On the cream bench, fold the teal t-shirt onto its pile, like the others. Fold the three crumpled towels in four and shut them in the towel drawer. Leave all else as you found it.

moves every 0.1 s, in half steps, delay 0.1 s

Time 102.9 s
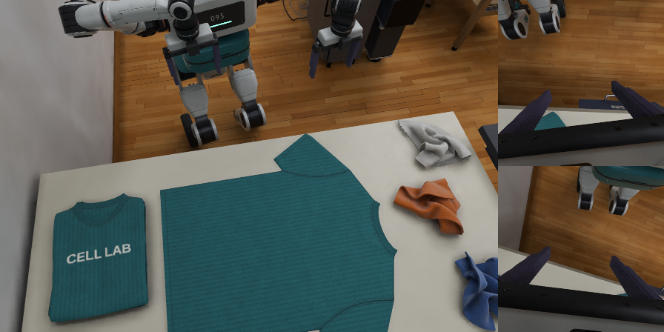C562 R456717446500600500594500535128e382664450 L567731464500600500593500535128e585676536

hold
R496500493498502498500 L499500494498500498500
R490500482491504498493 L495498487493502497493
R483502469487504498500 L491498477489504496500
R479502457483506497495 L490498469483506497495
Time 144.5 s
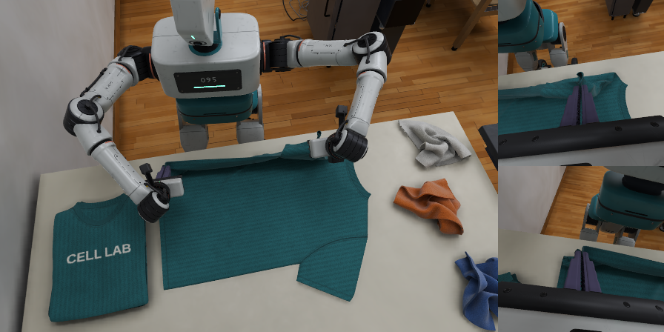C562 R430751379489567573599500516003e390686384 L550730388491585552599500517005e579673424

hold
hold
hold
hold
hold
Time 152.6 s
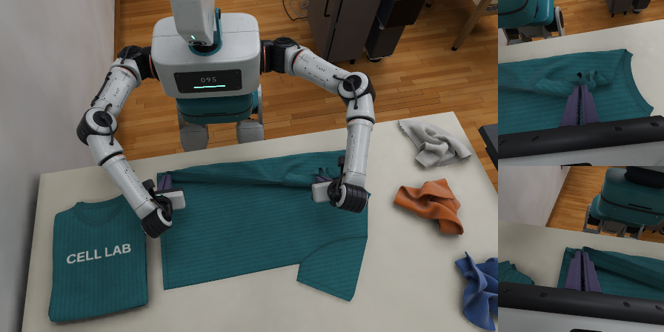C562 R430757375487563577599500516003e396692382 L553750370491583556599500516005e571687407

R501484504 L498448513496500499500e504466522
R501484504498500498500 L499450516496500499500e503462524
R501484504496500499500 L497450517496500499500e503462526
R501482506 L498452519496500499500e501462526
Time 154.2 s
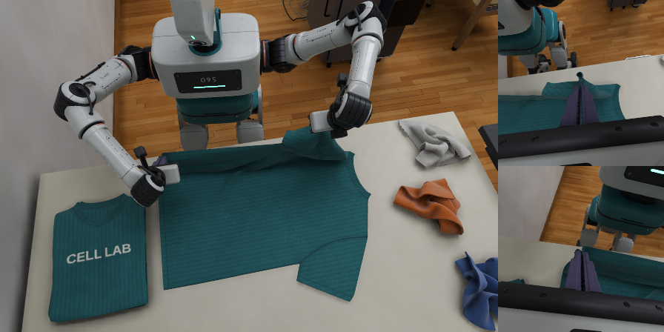C562 R430740382489572569599500516003e387676390 L549712395494591542599499516005e574658438

R497498523 L491500557496500501500e540518547
R495502527 L490502561496500499500e541524549
R495504527e482488514 L490504561496500499500
R494504522e486488511 L491506549e530524535
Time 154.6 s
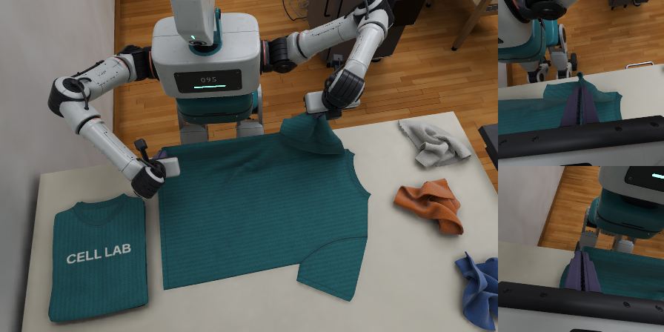C562 R429740389489572569599500516003e384673392 L547712409494592538599500516005e582662449

R497508515 L494510532498500500500e526526515
R499518504502500502500 L499524506504500501500e519526492
R501526494506500501500 L503534485509500502500e510526467
R502530487508500500500 L506540468511500502500e507528454
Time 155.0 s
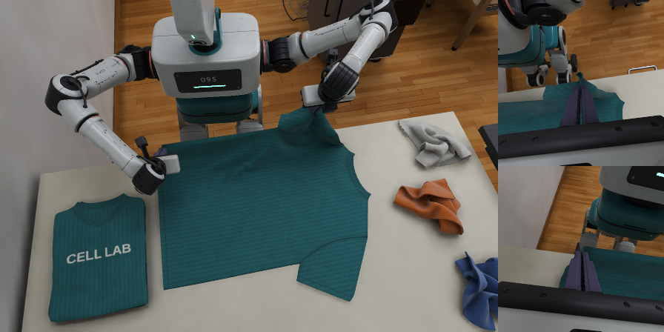C562 R428743389489570570599500516003e384675391 L547717410493591540599500516005e587668448

R501528485506500501500 L507540462508500500500e506530450
R501524485504500501500 L507536462508500500500e501524453
R503520485 L507532462507500503500e492512461
R503516483502500500500 L508528458506500501500
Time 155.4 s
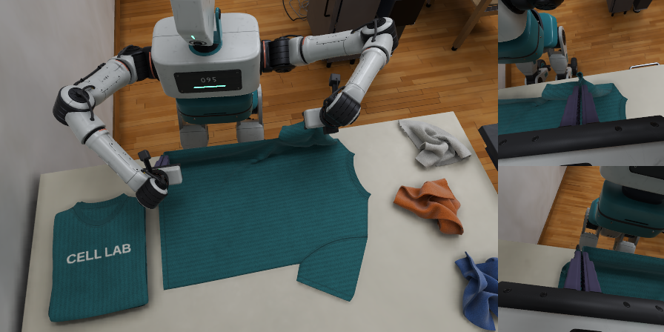C562 R429749386488567573599500516003e387680388 L548725402492588547599500516005e586673437

R501514484504500499500 L507526456506500501500
R500510482504500501500 L507522456504500501500
R501506484 L508518458504500501500
R502504487 L505512466504500499500
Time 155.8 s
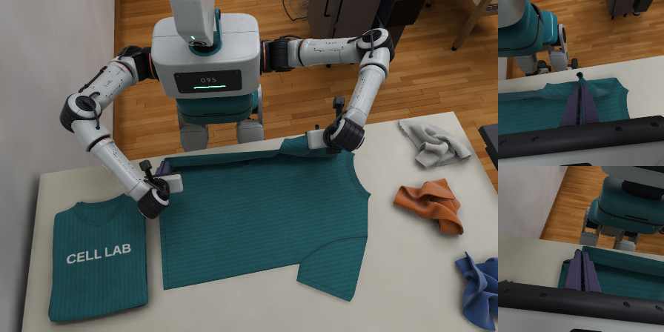C562 R429751382488565575599500516003e390684385 L550730391491585552599500516005e582674428

R502502489502500500500 L503508475502500500500
R501500494 L502504487
L501500496500500500500
hold
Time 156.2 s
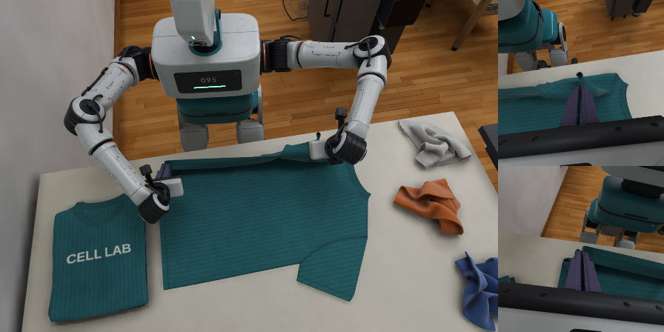C562 R429751381488564576599500516003e391685385 L550731388491585552599500516005e580675424

hold
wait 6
R500502498 L503506493
R499504496 L505510485502500500500
R500506492502498502500 L506516478e485500478
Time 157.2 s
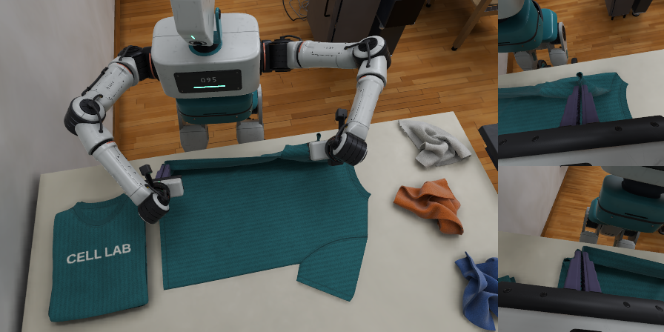C562 R429752380488564576599500516003e391686384 L551732386491584553599500516005e579675423

R500506492 L505520474502500500500
R500508492502500500500 L506524470502500500500
R500508490502500500500 L506526468504500501500
R500510492502500502500 L506528470
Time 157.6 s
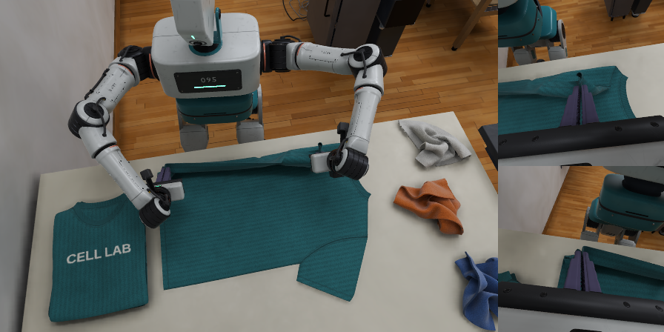C562 R430754378488563577599500516003e394688383 L552738380491582556599500516005e576677416

R502510491502500502500 L507530472502500500500
R500508492 L505532474502500500500
R498508492e512502498 L505532476
R499510494 L506534478502500500500
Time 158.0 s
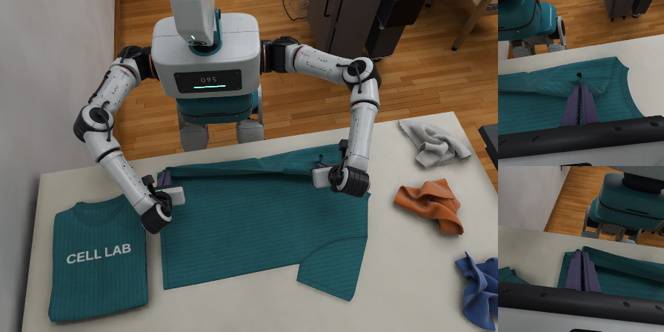C562 R430755377487562578599500516003e396690382 L553744375490582557599500516005e572682410

R501508494 L506536478502500500500
R499510494 L504538479
R499510494 L502536481502500500500
R499510496 L503536485
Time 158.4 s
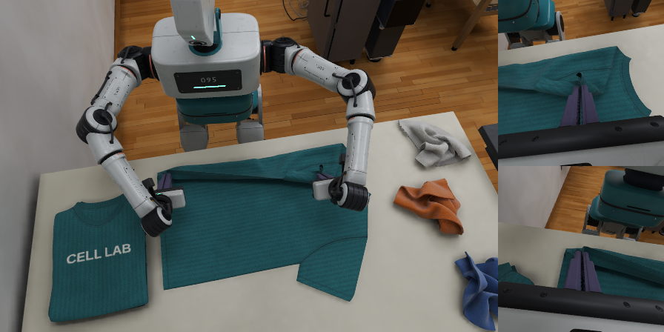C562 R430757375487562577599500516003e397692381 L554752370490580559599500516005e569687405

R499508496 L503536485
R499506496 L504528489500500500500
R500504498 L503520493
hold
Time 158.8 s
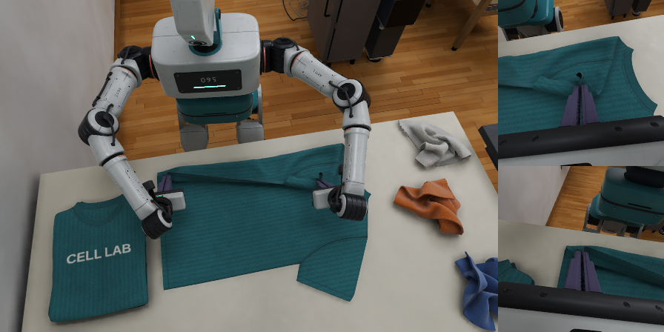C562 R430759375487562577599500516003e398693381 L554759368490580559599500517005e567692402

hold
L500500500
hold
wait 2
R500500500502500500540 L500500500502500500540
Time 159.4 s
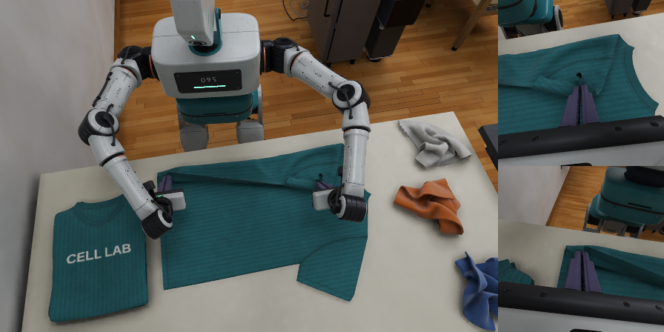C562 R430759375487562577599500516003e398693381 L554759368490580559599500517005e567692402

R500500500502500500540
R500502500500500500540
R500500500500500500540
R500500500500500500523
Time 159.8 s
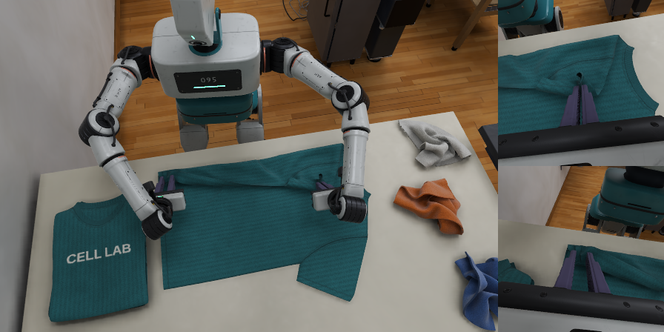C562 R430759375488561578599500516043e398694381 L554759368490580560599500517005e567692401

hold
hold
hold
hold
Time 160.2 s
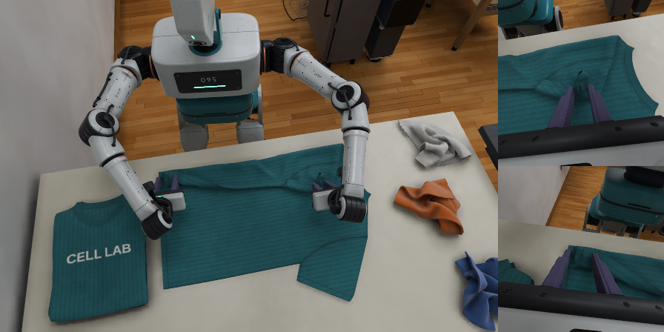C562 R430759375488561578599500516045e398694381 L554759368490580560599500517045e567692401

hold
R501496494498500500500e511490502 L501496494496500501500
R502492481494500499500e521484502 L503488485492500500500
R505486466489500498500e531480504 L505480476487500497500
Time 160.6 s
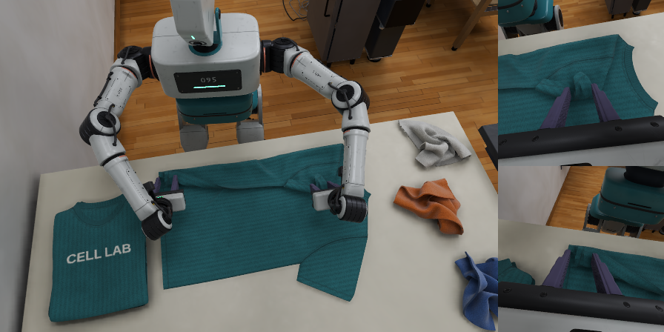C562 R430758373488563577599500516045e400692381 L555758366490581557599500517045e567691402

R507482456487500497500e540478506 L505474466483500495500
R509478451481498498500e536476507 L506472458479500496500
R508476449475498497500e512476508 L508470458477500497500
R507474452471500496500e489474508 L508470460474500495500
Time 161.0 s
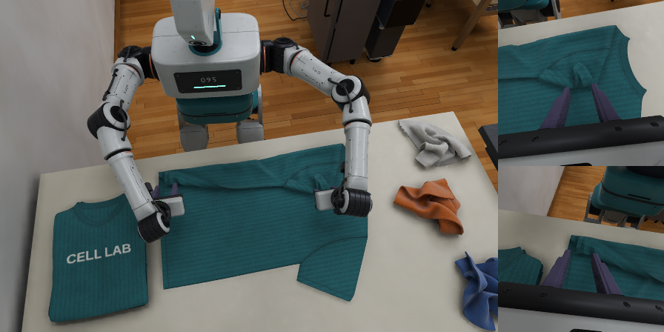C562 R432754362489573567599500517045e406687383 L556752358493589544599500517045e566686403

R507474454468502494500e478468513 L508470460473500495500
R508474458468500494500e474468513 L507472462473500495500
R508472460468500494500e470466514 L507472462474500495500e516492519
R506474460466500495500e466468515 L505474462475500497500
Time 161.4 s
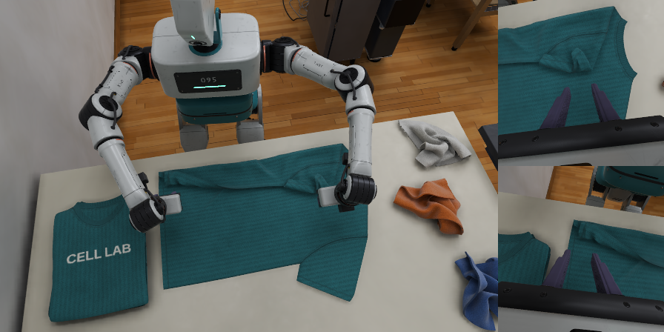C562 R433748353492588547599500516045e401680385 L557745349496597525599500516045e569682407

R506476460466500495500e465470517 L507478464475500497500
R506478460468500494500e466478515 L507480462473500495500
R508480458468500494500e466484513 L506484460473500495500
R507484456466500495500e468484515 L506488458473500495500
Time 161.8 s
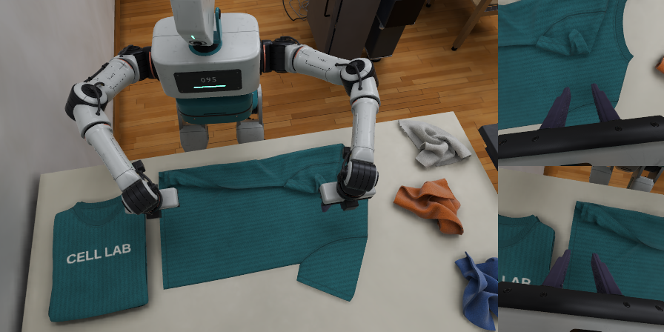C562 R435743343496597524599500516045e394675389 L559741341499600505599500516045e572679411

R507488454466500495500 L507490456473500495500
R509488451468500494500 L507492456471500496500e524508518
R509488451468500494500 L509494453468500494500e528514517
R509488451466500495500 L509494451468500494500
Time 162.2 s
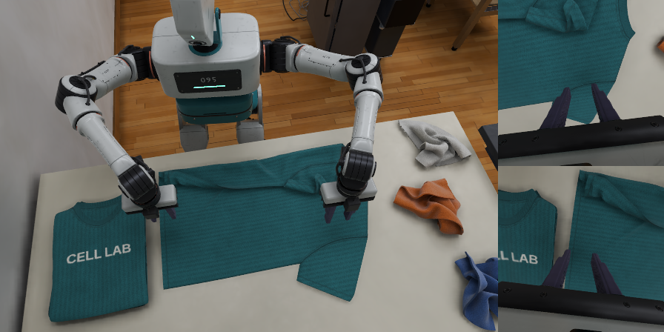C562 R437740332500600496599500516045e389671392 L561739329504598480599500517045e576681415

R506490450466500495500 L506492450471500496500
R508490449468500494500 L508492449471500496500
R508490449468500494500 L508494447470500494500
R508490449468500494500 L508494449471500496500
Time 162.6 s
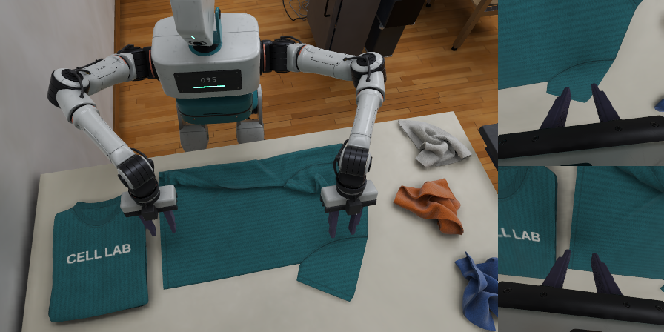C562 R438738322504597474599500516045e385669395 L562737319507592461599500517045e579682417

R507492452470500494500 L507494454471500496500
R508494460474500495500e492490510 L506496458475500497500
R506496470479500496500 L506498468481500498500
R504498481487500498500 L504498481489500498500
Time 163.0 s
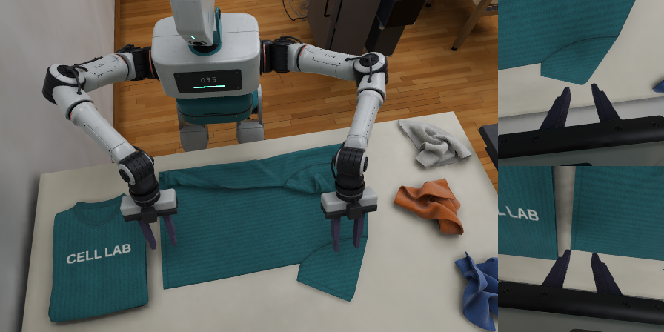C562 R440736313507589456599500516045e383667396 L564736310509583445599500517045e581684418

R500500492496500499500 L500500492496500499500
hold
R500500500
hold
B504500500
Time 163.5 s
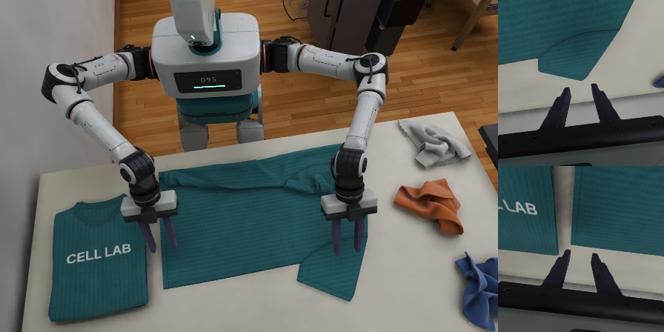C562 R440736312508588454599500516045e383667396 L564736309510582444599500517045e581684418

B516500500
B528500500
R499504496500500500500 B533500500
B525500500
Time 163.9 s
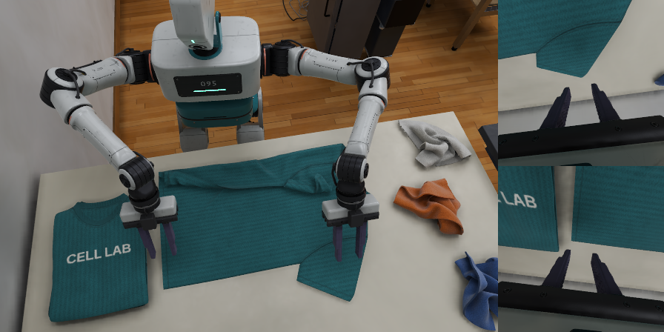C562 R440736303508588454599500516045e383667386 L564736301509582444599500517045e582684408

hold
hold
hold
hold
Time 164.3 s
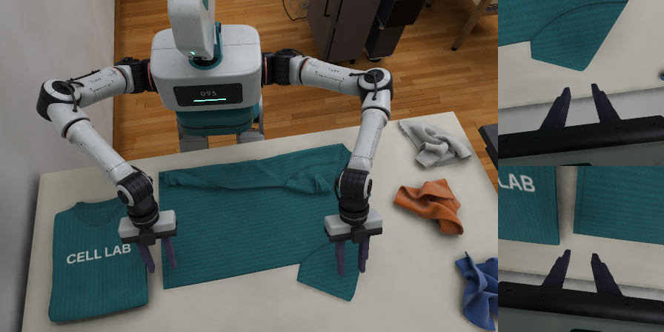C562 R441736299508588454599500516045e383667384 L564736297509582444599500517045e582684406

hold
hold
R500500500502506498500 L502500498500496500500
R500502500505512493500 L501500496500494500500
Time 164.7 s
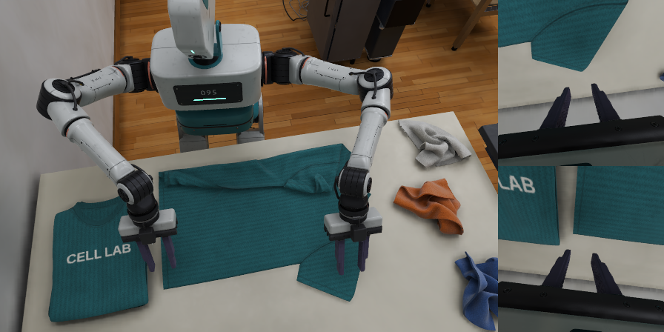C562 R441736299508588454599500515045e384667384 L564736297510582444599500517045e582684406

R500502502508518490500 L501502496500490500500
R500500502508522488500 L503502493498488498500
R502502502509526486500 L504502491498486498500
R500504500511528485500 L504502491498484498500
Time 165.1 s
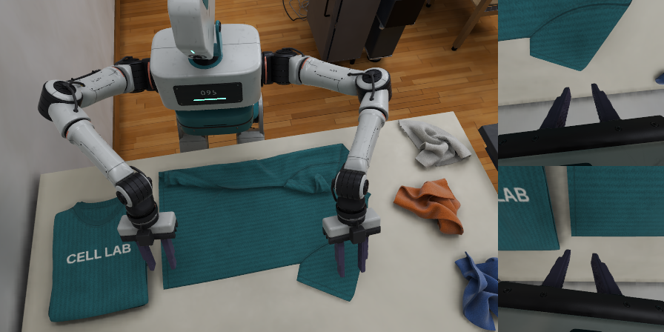C562 R441736299508590457600491500045e385668383 L565736295515581444597500525045e580683404

R500504500511528485500 L504504491498484498500
R502504500511528483500 L504506491500484500500
R502506500511528483500 L502506491500484500500
R502508500511528485500 L500506492498484498500
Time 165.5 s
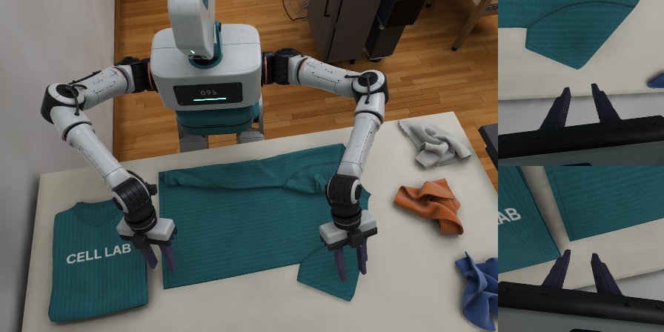C562 R441738299511593464594479475045e386670381 L566738293523581446592500538045e576682400

R502506500511528485500 L500506492498484498500
R502506500511528485500 L503508493498484498500
R502508498511528483500e504504497 L501510494498484498500
R502508498509528484500 L500510492500484500497
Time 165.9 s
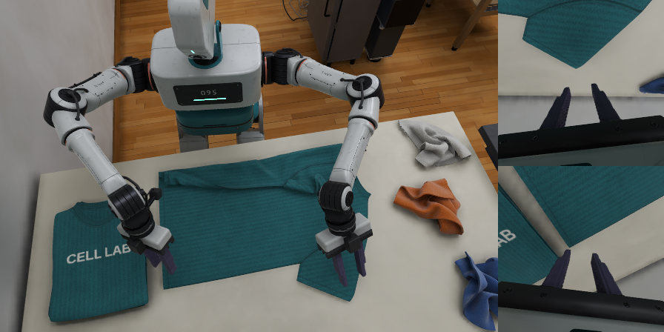C562 R441739299514594469585473455045e387672380 L566739292529580447588499548045e572682397

R502506498509528486500 L500510492500484500497
R499508496511528485500 L501510494498486498500
R502510498511528483500 L501512494498486498500
R502512498511528483500e490522490 L498512492498484498500
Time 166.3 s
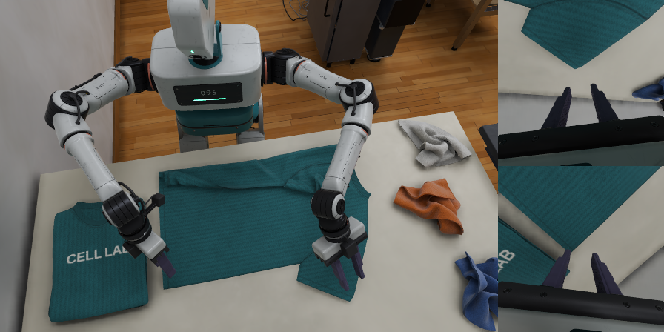C562 R441741299519594473570468436045e387673379 L566741290536579451581499558042e568683393

R501512496511528485500e490524490 L498512492498484498500
R501510496511528485497 L499512494500484498500
R503508495511528483500 L501512496500484500500
R503512495511528483500 L499514494498484500500
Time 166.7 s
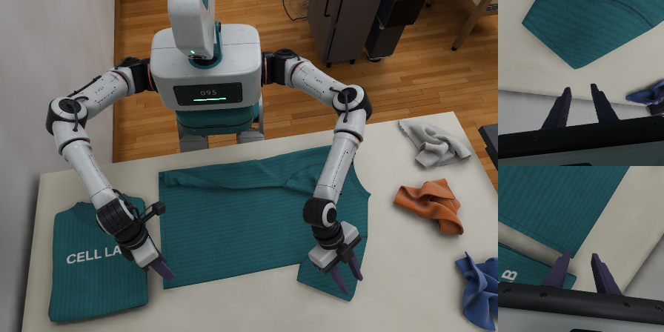C562 R442743298525594477550467420045e385678377 L566744289542579455573499568042e563684389

R501512496509528486500 L498514492498484498500
R501512496512528487500 L499514494500484498500
R501516496514528489500 L499514494500486498500
R501520496517528493500 L497520495498486498500
